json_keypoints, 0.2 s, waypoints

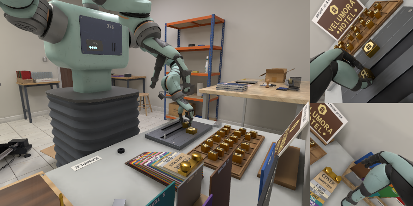R 467 -86 250, 0 0 -100, 100 0 0, 81, tips 13 -10 103, 18 89 104, 3 90 105. L 321 253 34, 0 0 -100, -100 -1 0, 11, tips 14 -23 104, 13 -56 105, 6 -37 53. Base. Camera 713 -421 303, -64 74 -22, 76 65 0
{"right": {"points": [467.7, -85.4, 370.3, 417.1, -85.6, 250.5, 517.7, -85.5, 250.2], "thumb": [12.6, -10.3, 103.3], "index": [17.8, 89.0, 104.3], "middle": [3.4, 89.6, 105.3]}, "left": {"points": [321.1, 253.6, 154.4, 305.9, 253.2, 34.4, 336.8, 253.6, 34.5], "thumb": [14.0, -23.2, 104.4], "index": [13.3, -55.9, 104.9], "middle": [5.7, -37.4, 53.1]}, "base": [0.0, 0.0, 0.000]}

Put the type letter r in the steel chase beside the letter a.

{"left": {"points": [321.2, 255.4, 154.0, 311.3, 255.1, 34.0, 331.2, 255.4, 34.0], "thumb": [14.7, -35.6, 101.1], "index": [14.7, -44.0, 101.5], "middle": [5.7, -37.5, 53.1]}}
